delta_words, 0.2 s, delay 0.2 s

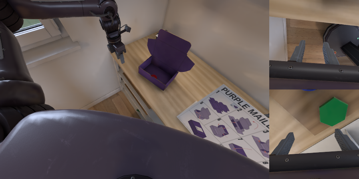R 659 551 59, -24 97 2, -6 1 -100, 93. L -87 438 442, 10 99 -3, 57 -8 -82, 40. Base. Camera 631, 0 88 47, 100 0 0

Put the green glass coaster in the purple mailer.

R right 17 down 1 near 51 tipaway 0 L right 0 B500500500
